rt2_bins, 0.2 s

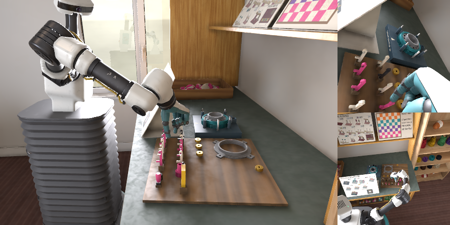R 509 -382 121, -1 1 -100, 49 87 1, 17, tips 15 24 124, 15 69 126, 6 44 74, -10 40 66, -21 39 60. Base. Camera 537 -1159 477, -5 94 -34, 100 4 -2

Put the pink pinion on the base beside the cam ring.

0 127 128 129 128 128 128 209 128 128 128 128 128 128 128 128 128 128 128 128 128 128 128 120 123 117
